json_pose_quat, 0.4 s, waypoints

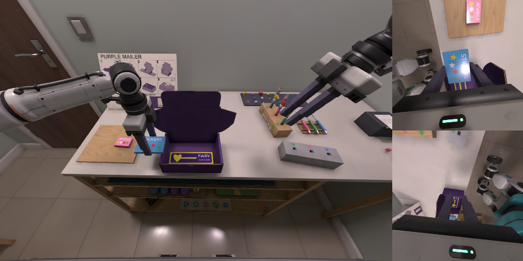R 460 -275 1040, 0 43 -91, -100 0 0, 29. L 468 174 897, 0 1 -100, 100 0 0, 74. Base. Head 0 48. Camera 149 0 1325, 67 0 -74, 0 -100 0
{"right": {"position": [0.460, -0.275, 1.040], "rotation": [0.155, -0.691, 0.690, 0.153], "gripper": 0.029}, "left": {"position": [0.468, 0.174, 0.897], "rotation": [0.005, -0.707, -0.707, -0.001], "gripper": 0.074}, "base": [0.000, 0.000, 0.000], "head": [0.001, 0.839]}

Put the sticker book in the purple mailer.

{"left": {"position": [0.467, 0.022, 0.893], "rotation": [0.003, -0.708, -0.707, 0.000], "gripper": 0.063}, "head": [-0.001, 0.838]}
